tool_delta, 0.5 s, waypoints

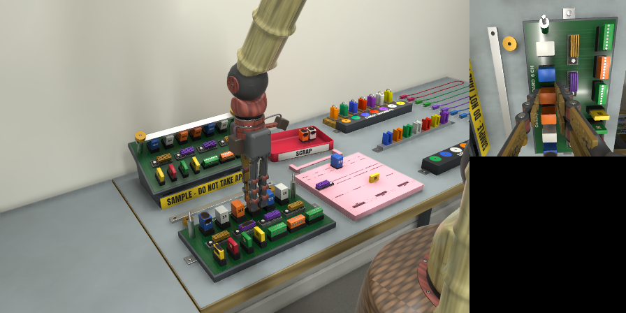R 11 528 816, 0 100 0, 51 0 -86, 26. Base. Camera 589, -3 46 89, 100 6 0

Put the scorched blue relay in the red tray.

R500500496500500500510 B500500500
